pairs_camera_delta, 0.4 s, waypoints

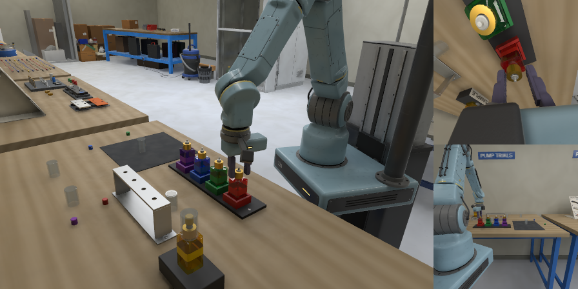R 41 67 738, -2 92 40, 91 -15 39, 31. Base. Camera 448, 2 -92 -40

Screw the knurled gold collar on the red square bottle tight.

position x=+10 y=+3 z=-8 rotation rx=+1.1 ry=-50.0 rz=-21.9 | base forward=+0 left=+0 turn_left=+0.0
